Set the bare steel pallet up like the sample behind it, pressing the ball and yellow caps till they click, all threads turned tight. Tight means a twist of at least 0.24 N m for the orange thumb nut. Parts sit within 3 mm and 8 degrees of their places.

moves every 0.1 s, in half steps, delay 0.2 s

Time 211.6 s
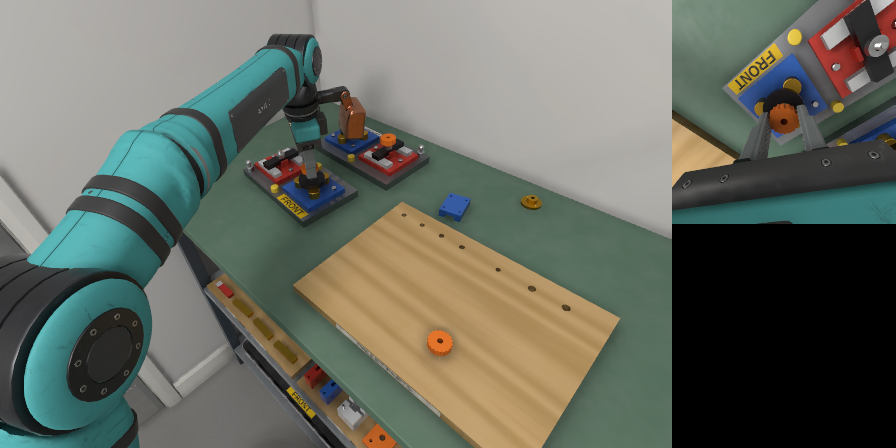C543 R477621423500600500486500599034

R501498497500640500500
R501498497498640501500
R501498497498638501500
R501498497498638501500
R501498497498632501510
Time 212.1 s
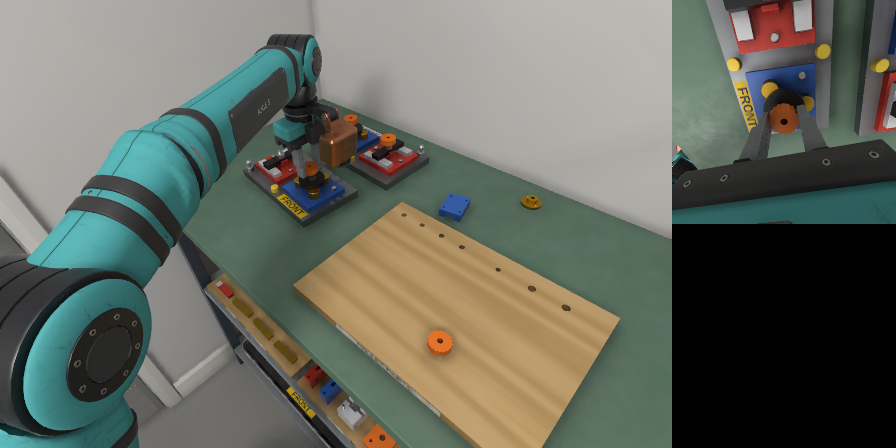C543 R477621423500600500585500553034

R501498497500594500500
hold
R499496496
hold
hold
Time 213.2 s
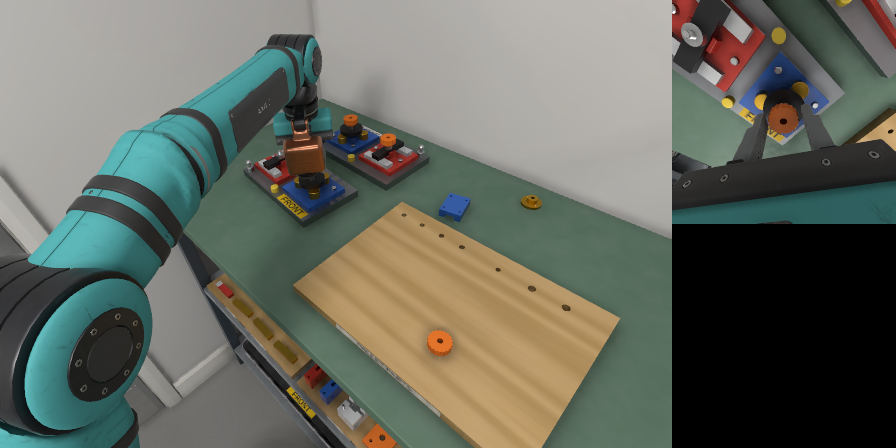C543 R477621423500600500599500516044

R499498496500362500500
R498496497500362500500
R498496497500362500500
R499496498502360499500
R501496497503360501500
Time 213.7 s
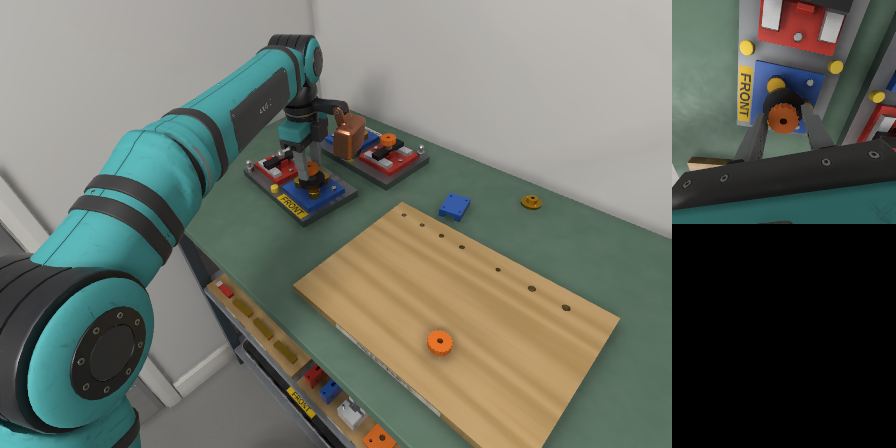C543 R477621423500600500536500593044

R501496497501360502500
R499496496500362500500
R501498497500362500500
R499496496502362499500
R501496497501360502500
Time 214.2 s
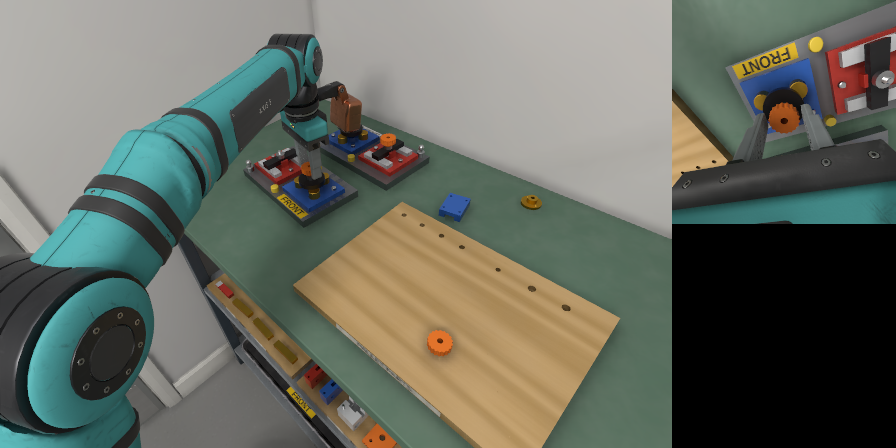C543 R477621423500600499430500571044

R499496498501360502500
R499498498501360502500
R501498497500362500500
R499496496500362500500
R501496497500362500500
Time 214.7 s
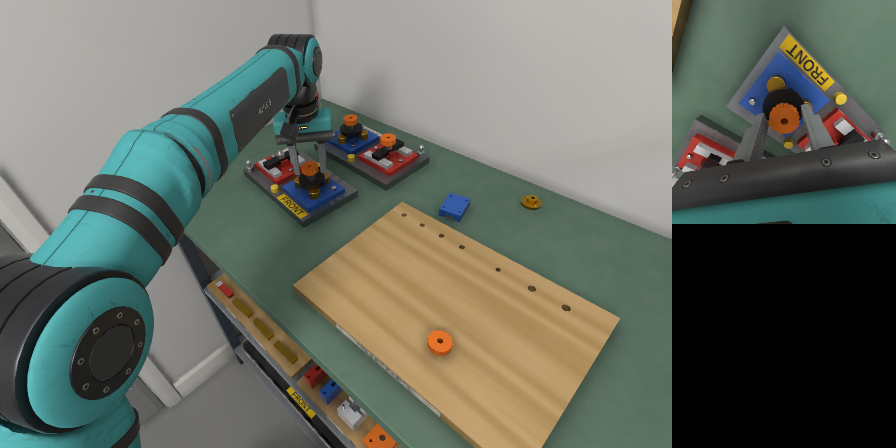C543 R477621423500600500401500485044

R499496498501360502500
R501496497501360502500
R501496497500360500500
R501496497500362500500
R499498498500362500500
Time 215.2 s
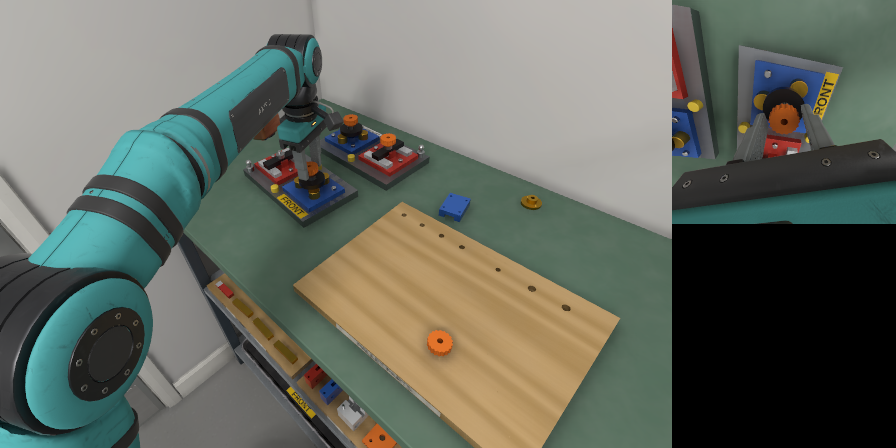C543 R477621423500600500464500407044

R499498498500362500500
R499498498500360500500
R498496497500368500500
R499496496500408500500
R501496497500452500500
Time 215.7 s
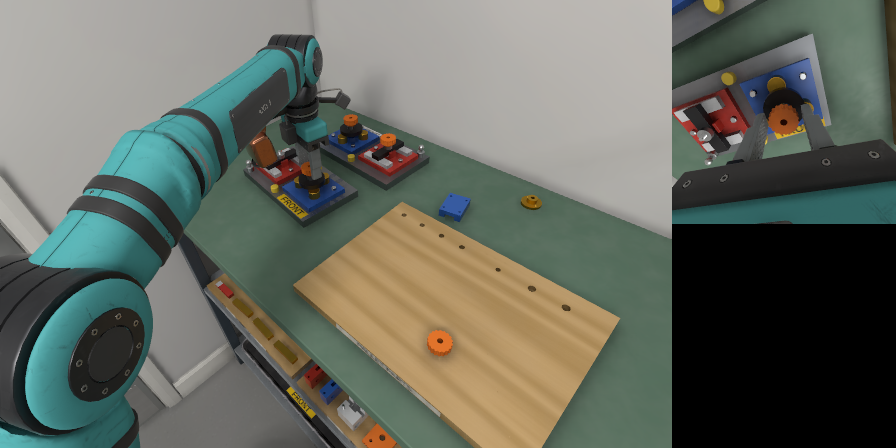C543 R477621423500600500562500422044

hold
R499498498500498500460
R498498497500500500460
R499496496500500500464
hold
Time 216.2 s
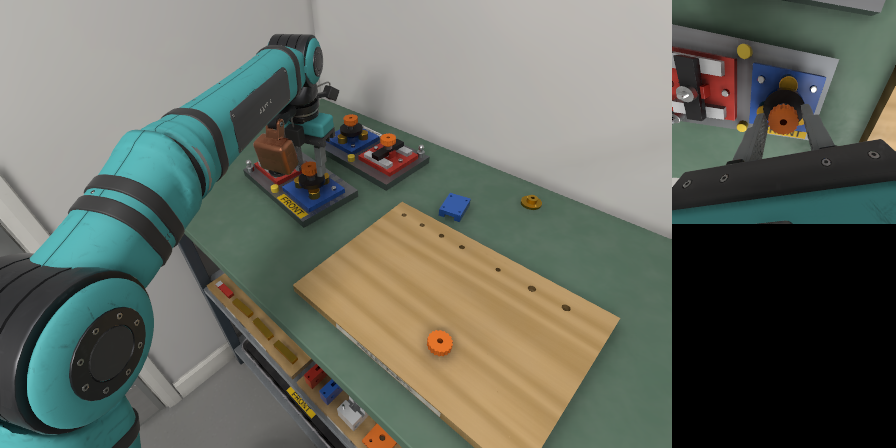C543 R477621423500600500588500453036

R499496496500508500500
R499496496499548498500
R499496496499592498500
R499496496500624500500
R499496496500636500500
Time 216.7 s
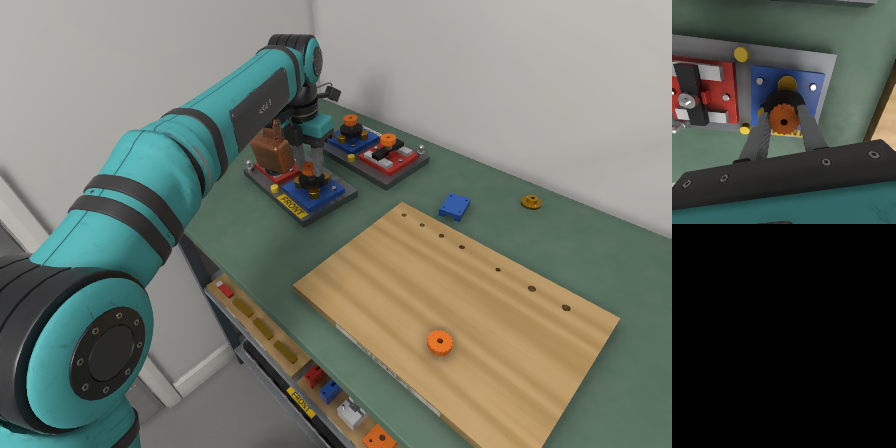C543 R477621423500600500575500434034

R499496496500640500500
R499496496500640500500
R499496496500640500500
R501496497500640500500
R501496497500642500500
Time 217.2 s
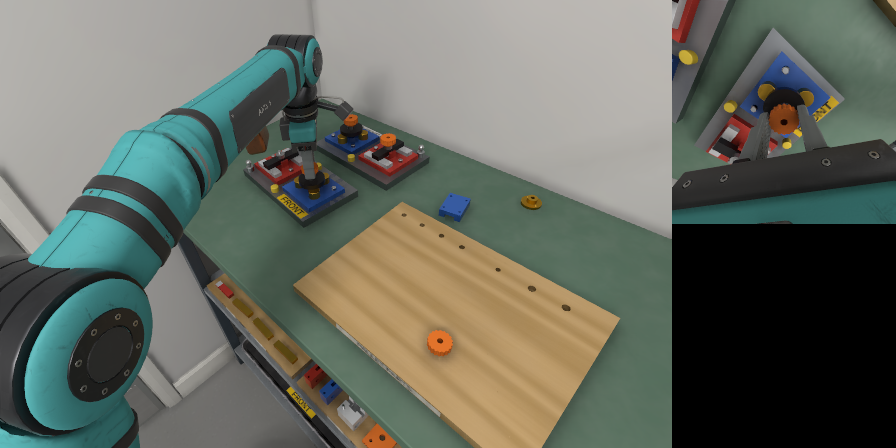C543 R477621423500600500493500400034

R501496497500642500500
R499496498498640501500
R499496498498638501500
R499496498500638500500
R501496497500640500500
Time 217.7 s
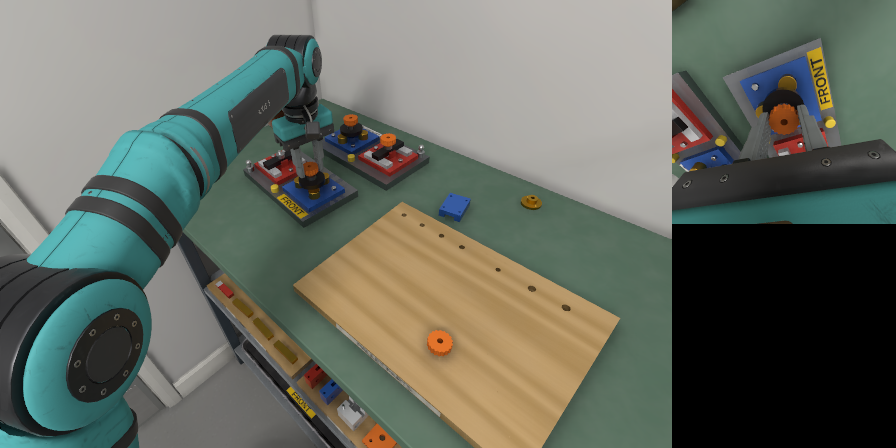C543 R477621423500600500410500457035

R501496497500640500500
R501496497500640500500
R501496497500638500500
R501496497500638500500
R501496497500640500500
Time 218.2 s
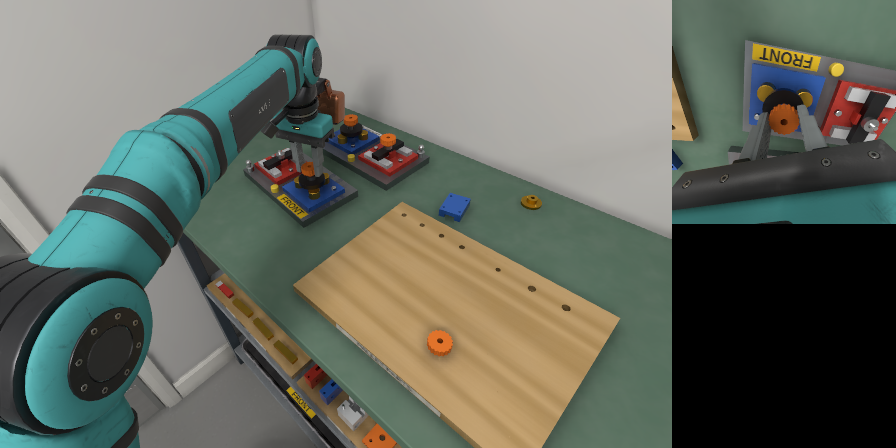C543 R477621423500600500423500564034

R501496497500640500500
R501496497500640500500
R501496497500638500500
R502496496500638500500
R502496496500640500500
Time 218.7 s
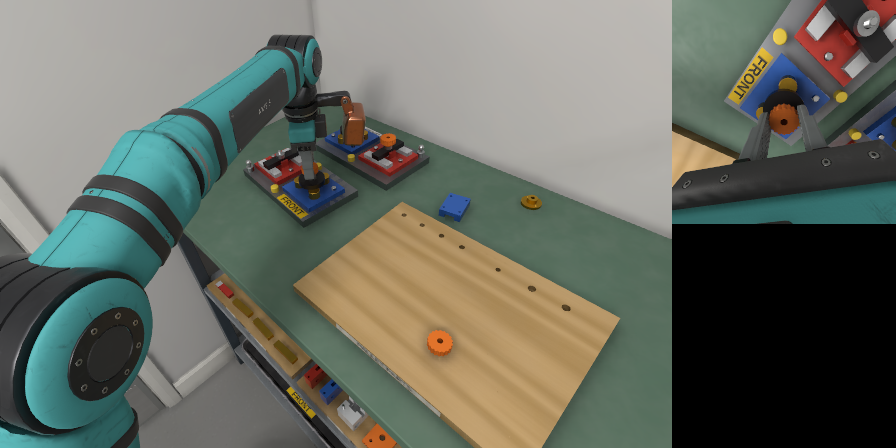C543 R477622423500600500507500600034

R502496496499640498500
R502496496499640498500
R502496496500640500500
R502496496500632500510
R502496496500592500509
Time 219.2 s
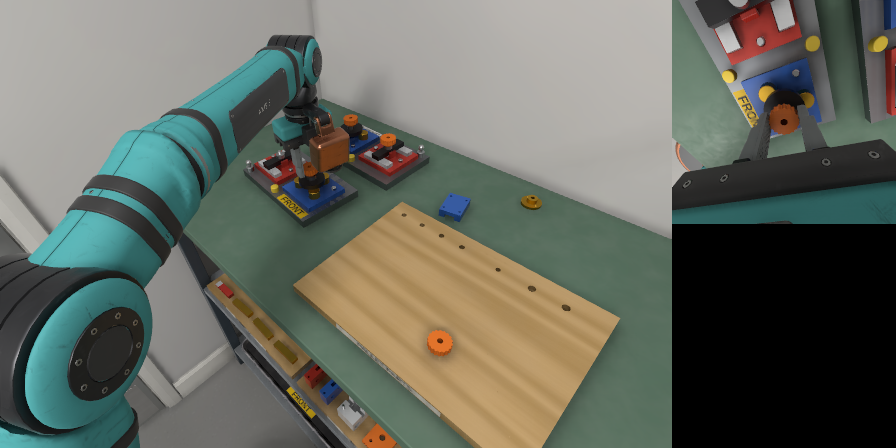C543 R477622423500600500594500534034

R499496496500548500500
hold
R499498498
hold
hold
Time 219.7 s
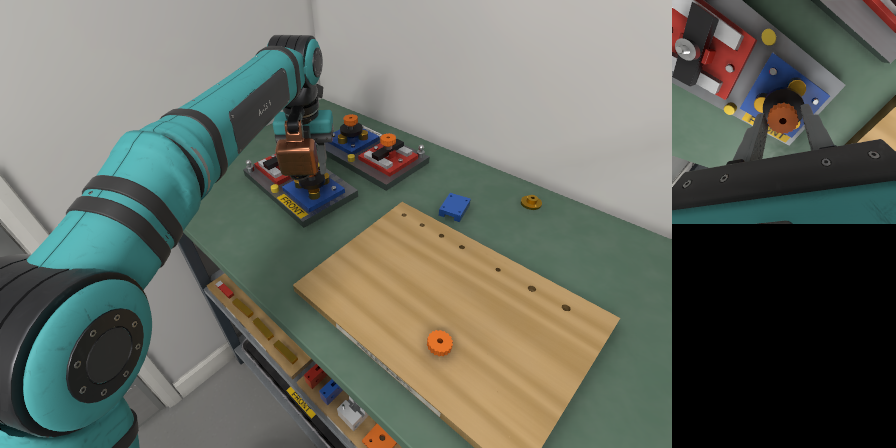C543 R477621423500600501600500494043

hold
R498496497500454500500
R498496497500406500500
R499496496500372500500
R501496497500362500500
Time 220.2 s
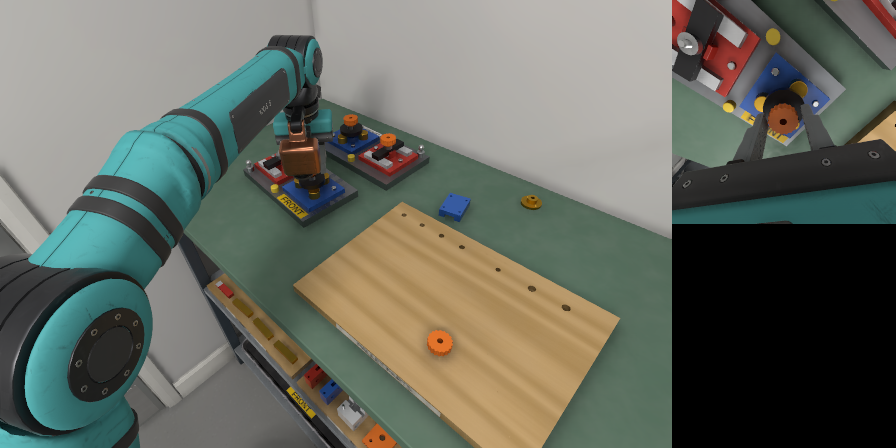C543 R477622423500600500599500516043

R501498497500362500500
R499498498500360500500
R498498497502362499500
R499496496502360499500
R499496496502362499500
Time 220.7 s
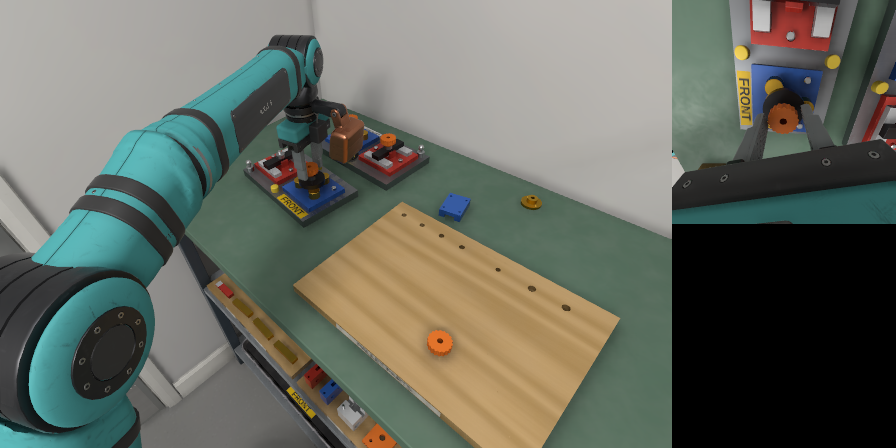C543 R477622423499600500546501589043

R501496497500360500500
R499496498500362500500
R499496498500360500500
R501496497503362501500
R501496497501360502500
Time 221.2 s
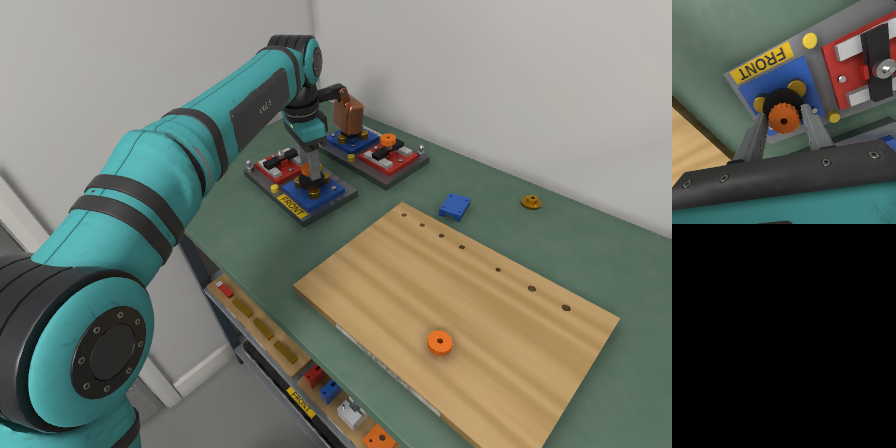C543 R477622423500600499437501578043

R499496496501362502500
R499498498500360500500
R501498497500362500500
R501496497500360500500
R501496497501362502500
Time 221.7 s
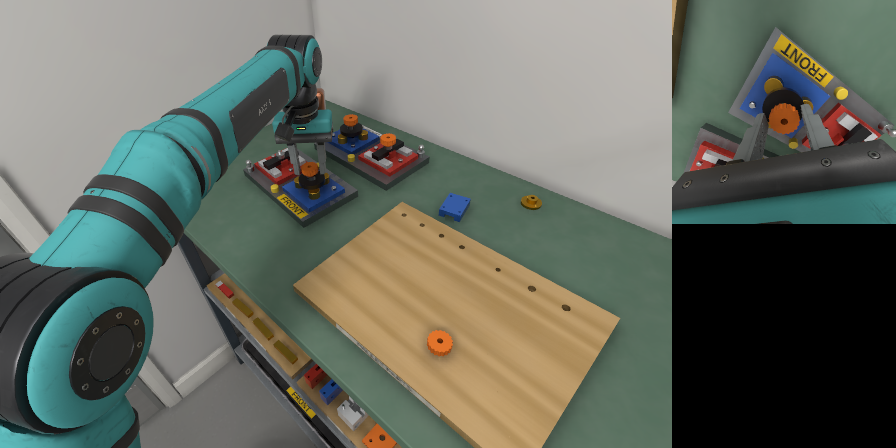C543 R477622423500600500400500495043

R499496496501360502500
R499498496501362502500
R499498498500360500500
R499496498500362500500
R499496498500360500500
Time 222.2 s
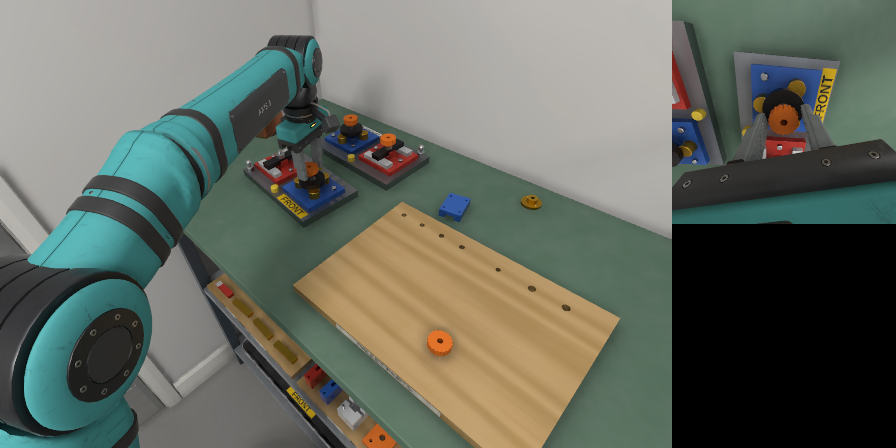C543 R477622422500600500454500411043

R501496497500362500500
R501496497500360500500
R501496497500362500500
R499498498500368500500
R499498498500408500500
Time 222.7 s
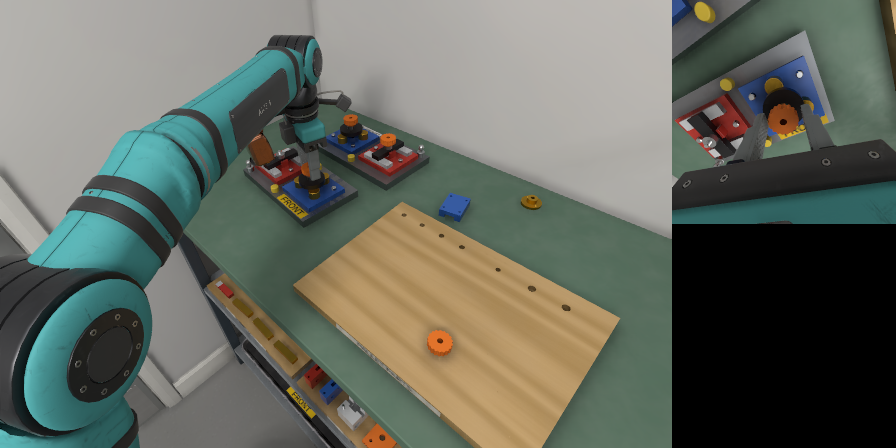C543 R477622423500600500554500416043

R499498498500452500500
hold
R499496496500498500460
R499496496500500500460
R501496497500500500460
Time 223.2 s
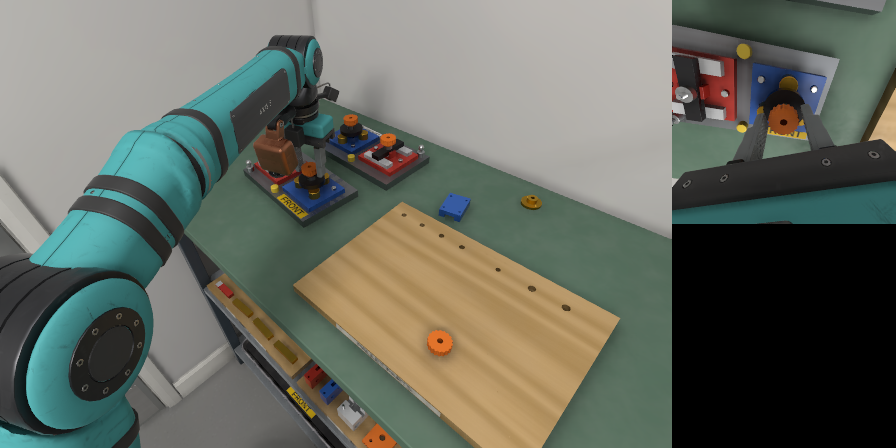C543 R477622423500600500588500453043

R501496497500500500490
R501496497500508500490
R501496497499546498490
R501496497499592498500
R501496497500624500500
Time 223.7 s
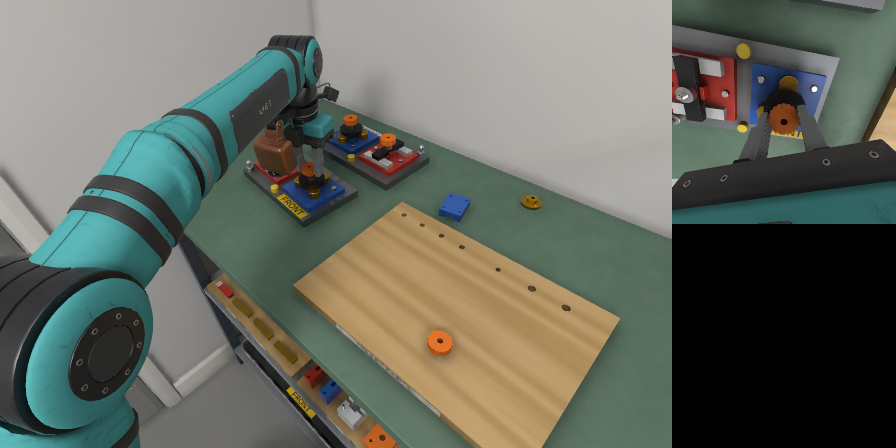C543 R477622423500600500587500451034

R501496497500636500500
R501496497500638500500
R501496497499640498500
R501496497499640498500
R501496497500640500500
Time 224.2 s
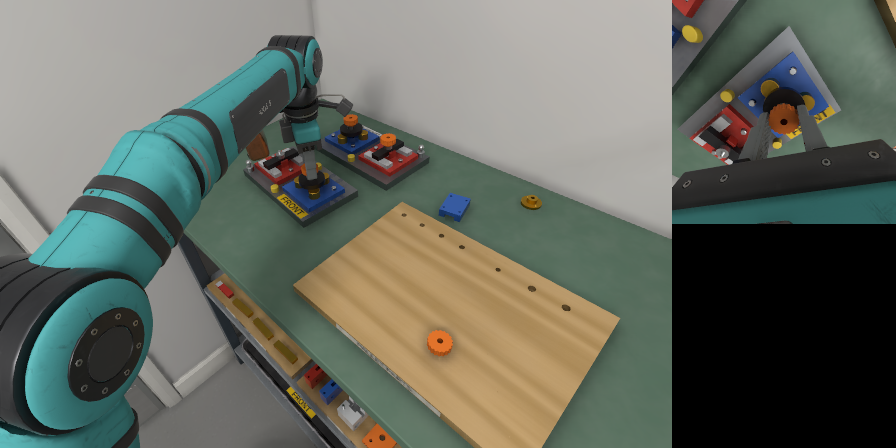C543 R477622423500600500514500401034

R501496497500640500500
R501496497500640500500
R501496497500640500500
R501496497500638500500
R501496497500638500500
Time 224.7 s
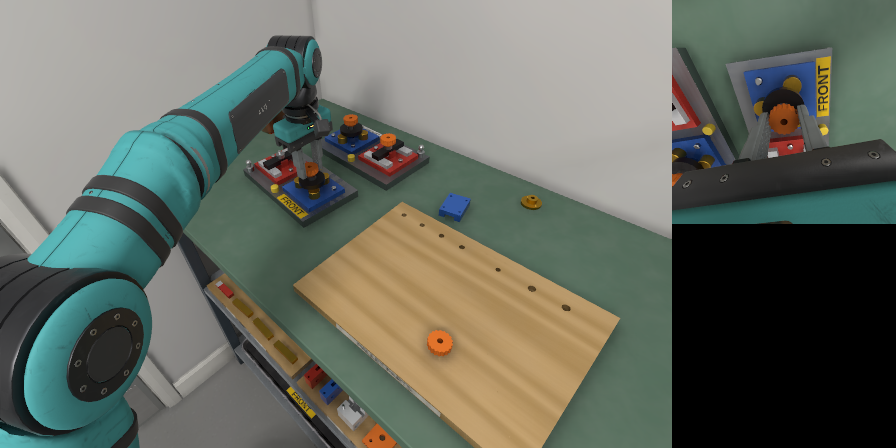C543 R477622423500600500421500439034

R501496497500640500500
R501496497500640500500
R501496497500640500500
R501496497500638500500
R501496497500638500500
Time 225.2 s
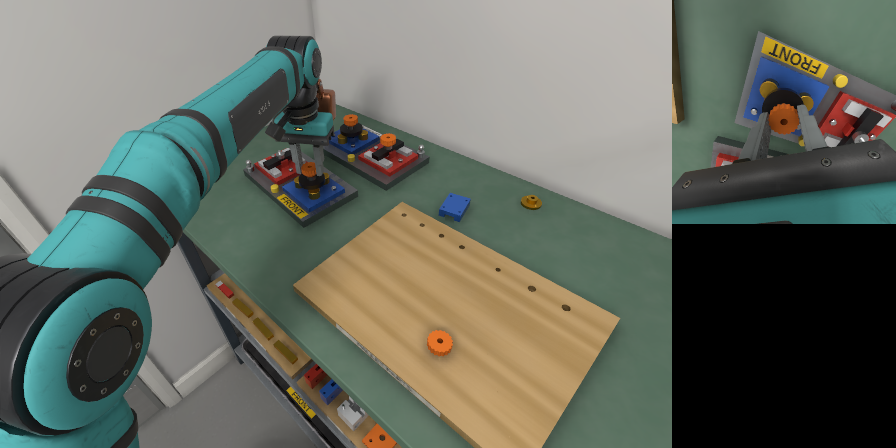C543 R477622423500600500407500538034

R501496497500640500500
R501496497500640500500
R501496497500640500500
R501496497500638500500
R501496497500638500500
